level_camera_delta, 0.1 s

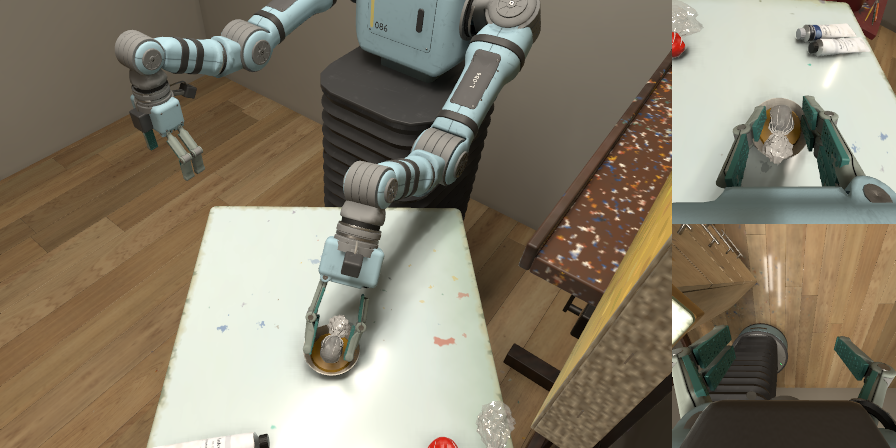R -327 633 774, 0 100 0, -77 0 64, 120. L -8 631 364, -24 71 -66, -97 -16 19, 46. Camera 1549, 0 73 69, 100 0 0

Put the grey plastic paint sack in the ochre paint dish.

R500500500 L501494501500500500500
